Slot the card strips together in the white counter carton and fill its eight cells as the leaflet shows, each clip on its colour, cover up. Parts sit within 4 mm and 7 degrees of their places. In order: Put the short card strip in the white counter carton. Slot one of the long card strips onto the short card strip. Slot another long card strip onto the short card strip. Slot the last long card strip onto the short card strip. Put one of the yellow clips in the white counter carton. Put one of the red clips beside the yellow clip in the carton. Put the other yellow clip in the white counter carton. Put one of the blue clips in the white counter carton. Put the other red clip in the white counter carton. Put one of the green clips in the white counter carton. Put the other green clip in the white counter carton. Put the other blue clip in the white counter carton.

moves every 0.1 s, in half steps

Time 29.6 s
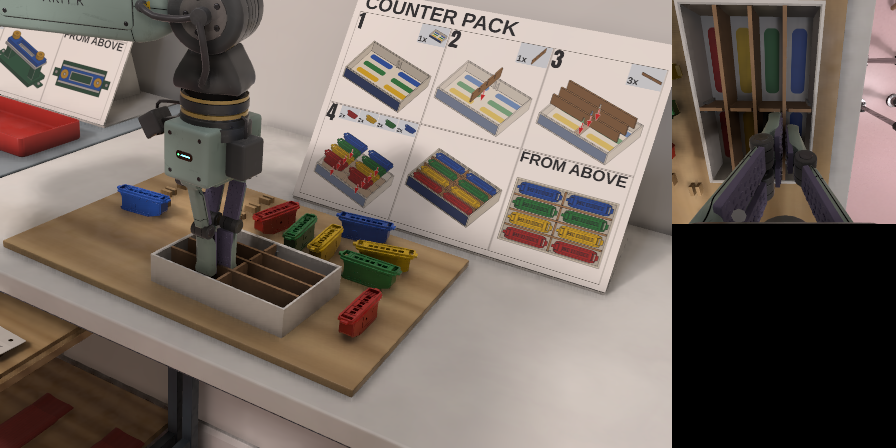C526 R477593417500600500450500414002e387537426

hold
hold
R500502500500500500510
R500502500500500500509
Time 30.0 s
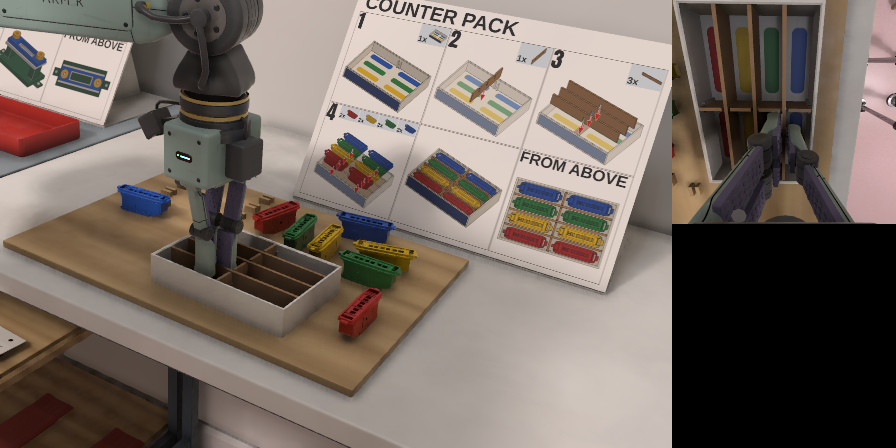C526 R477593417500600500450500414009e387537426

hold
hold
R502486502500504500500
R507462505500510500500
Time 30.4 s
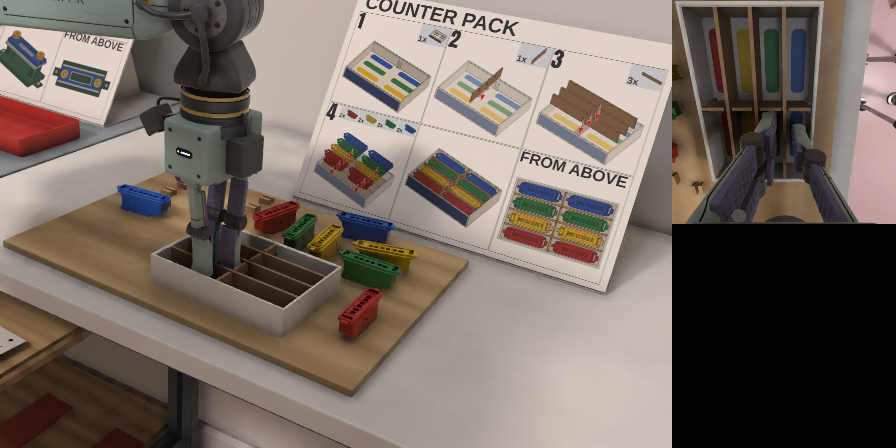C526 R477591417500600500448500415015e387537426

R521456517500530500500
R540470532500558500500e544502511
R555490540500576500500e558514517
R560498545500584500500e564522518
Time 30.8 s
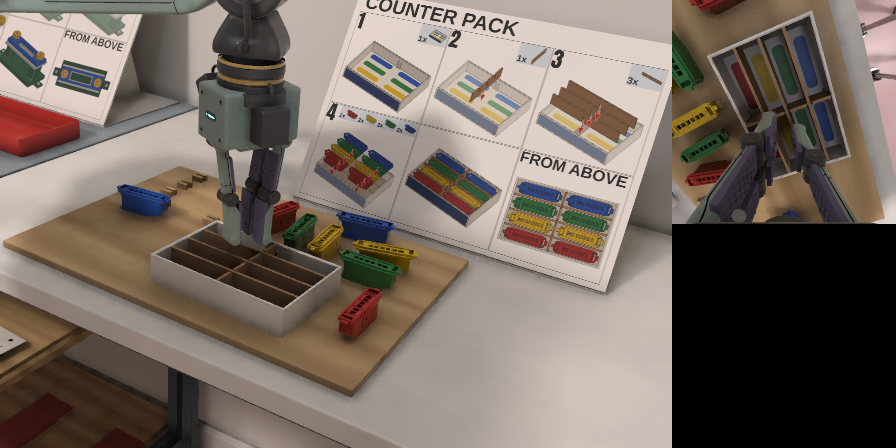C526 R486586424500600499417500444015e395537428

R560500545502584500500e565524516
R558502545502584500500e560518510
R558502543502584500500e558514507
R558502545502584500500e562518506
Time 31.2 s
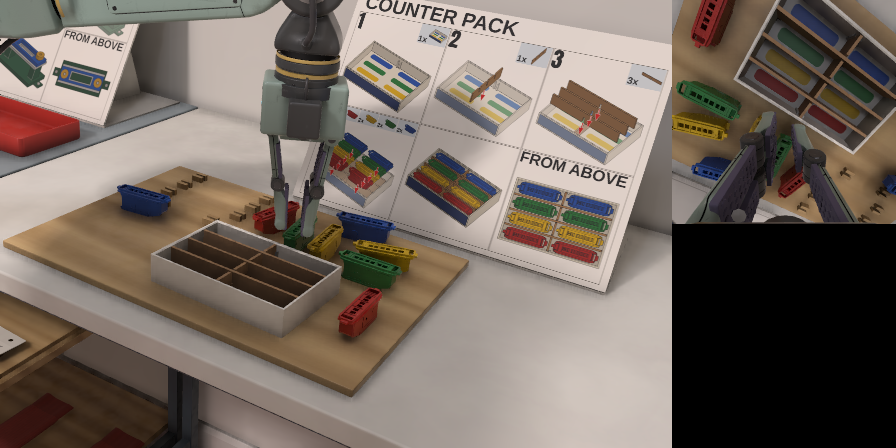C526 R499586433499600499400499503015e409541430

R551506540502574498500e553516503
R542514532502560498500e541512501
R526516520502538500500
R511510508502516500500
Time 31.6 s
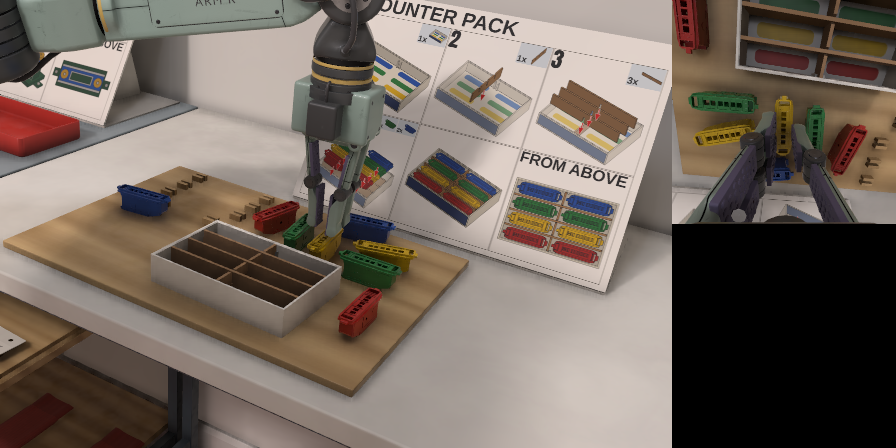C526 R506588439499600500408499539015e418544431

hold
R500500500
hold
R500500500500500500509
hold
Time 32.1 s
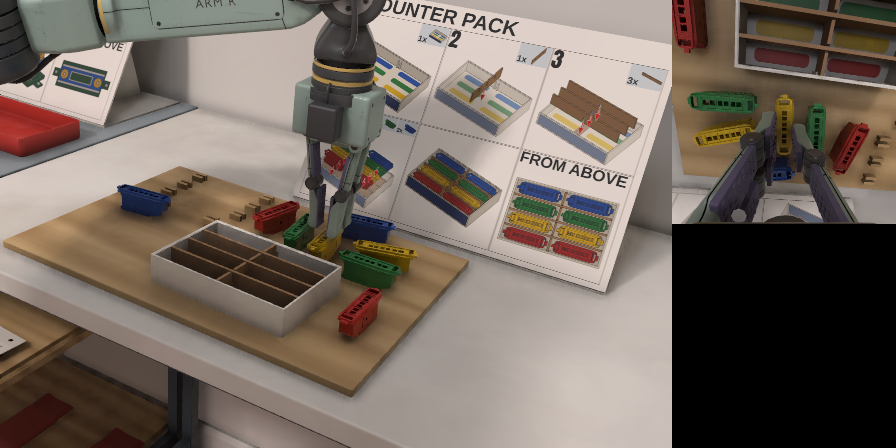C526 R506589439500600500408500539016e418544431

hold
hold
R500502500
R500506500
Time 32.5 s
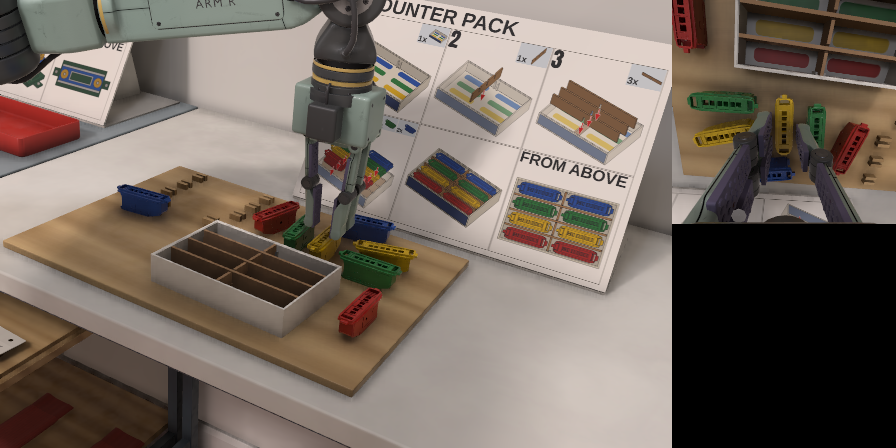C526 R506589439500600500408500539024e418544431

R500508500
hold
R500506500
R500516500
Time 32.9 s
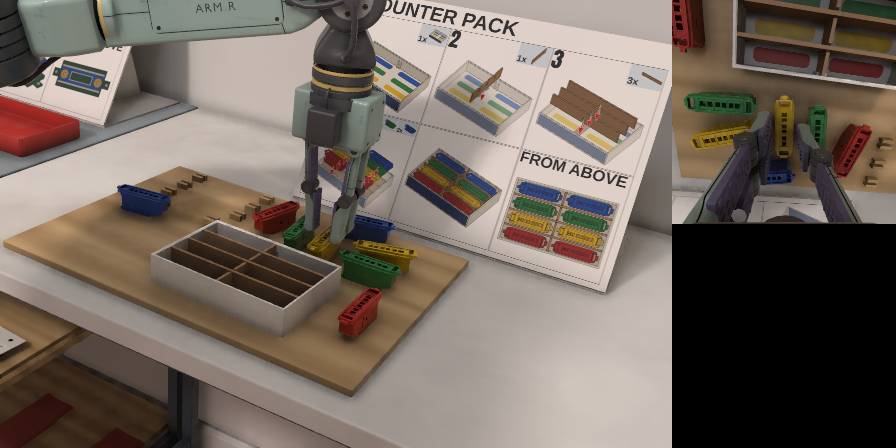C526 R506590439500600500408500539024e418545431

R500518500
hold
hold
hold
R500500500500502500476
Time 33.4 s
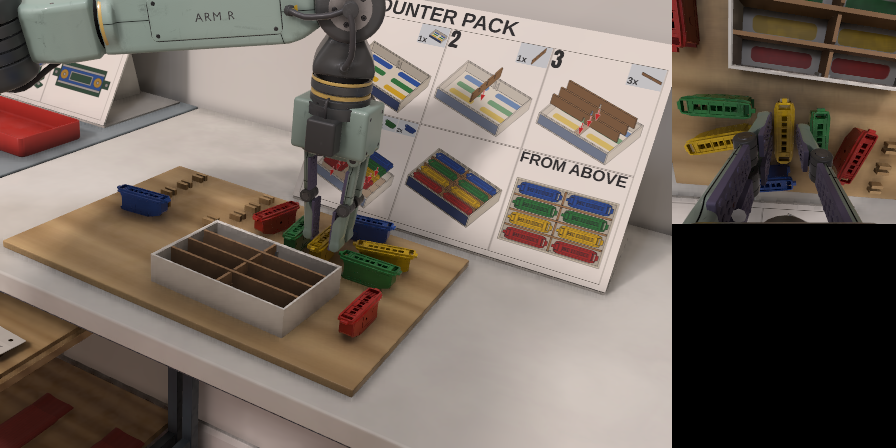C526 R506592439500600500408500539024e418547431

hold
hold
hold
hold
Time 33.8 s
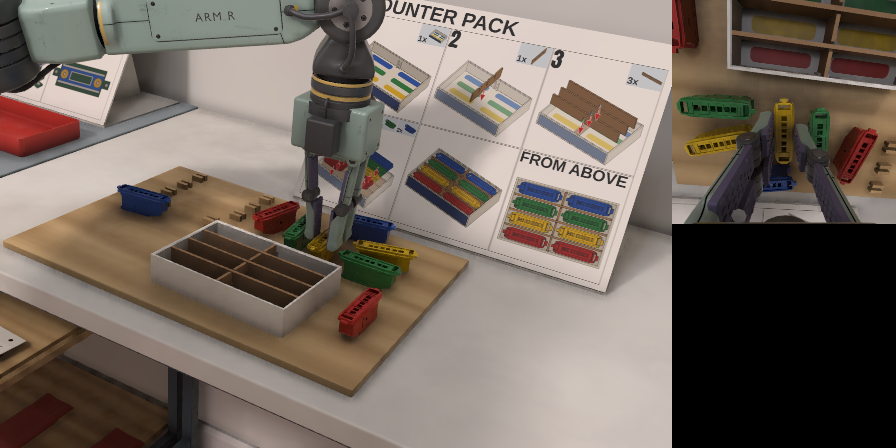C526 R506592439500600500408500540020e418547431

hold
hold
hold
R500484502
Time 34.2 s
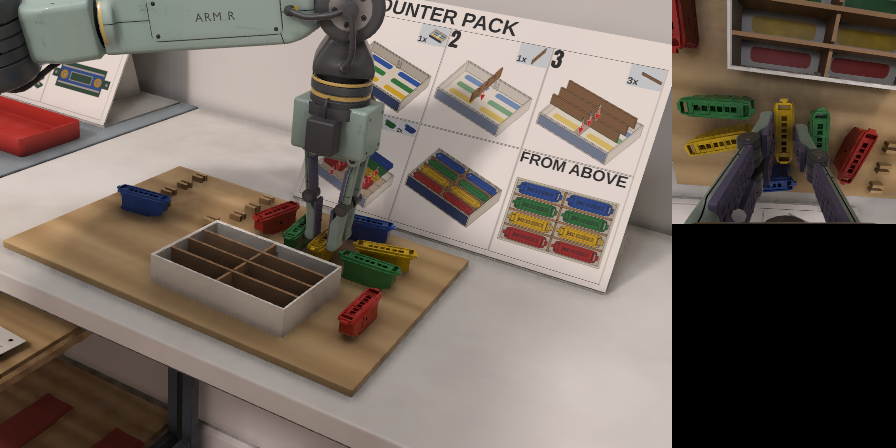C526 R506592439500600500408500540019e418547431

R500456502
R496442490500482500500e499466494
R489450471500452500500e489464494
R483470460500426500500e481472495
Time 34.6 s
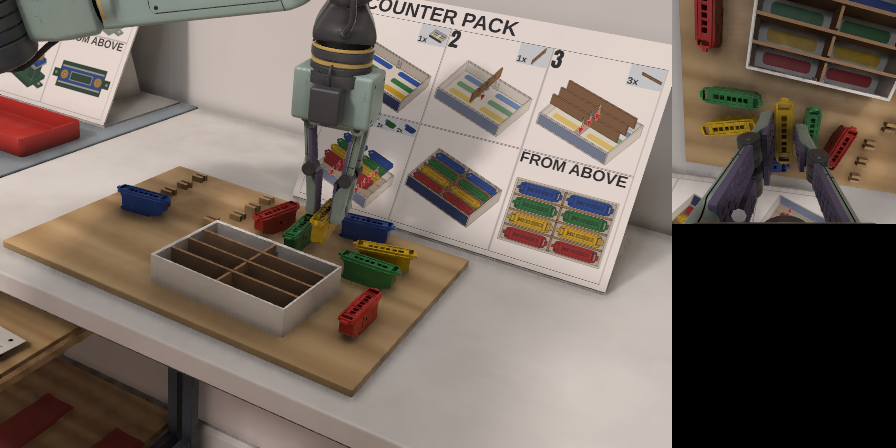C526 R505583437500600500403500525019e417541430

R480488455500416500500e477478496
R480498453498412500500e477480496
R480500453498410500500e477480496
R480500451498408500500e477476494
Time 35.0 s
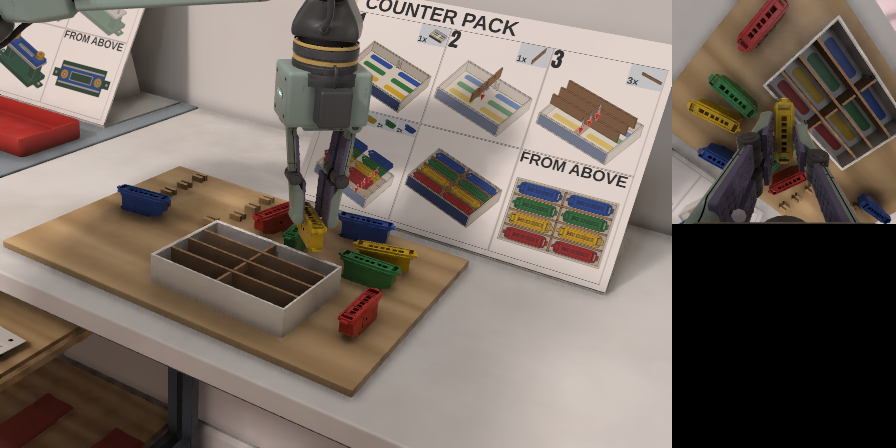C526 R501581427500600501408500462019e412536429

R480500451498412500500e478472491
R481506457498420500500
R487512468500436500500
R492514479498458500500
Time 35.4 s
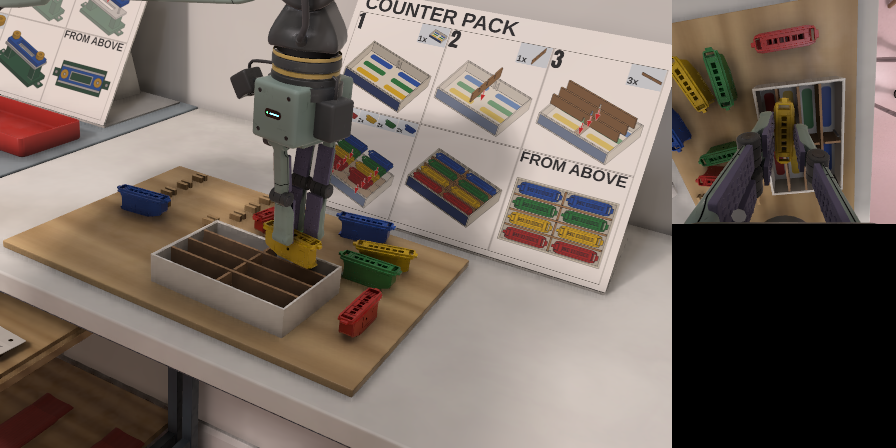C526 R497582418500600501443501418019e408532428

R496508490498482500500
hold
hold
hold
R500508500
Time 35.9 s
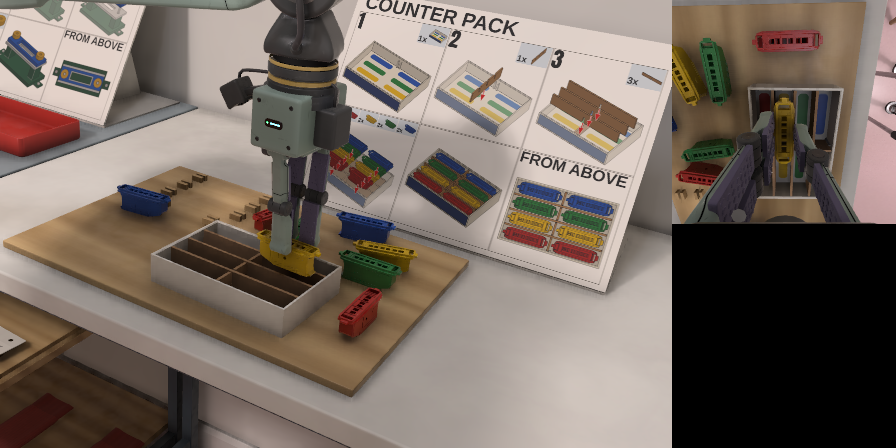C526 R497583417500600500450500414019e407532428

R500518500500502500500
R500530500e498508502
R500532500
R500522500
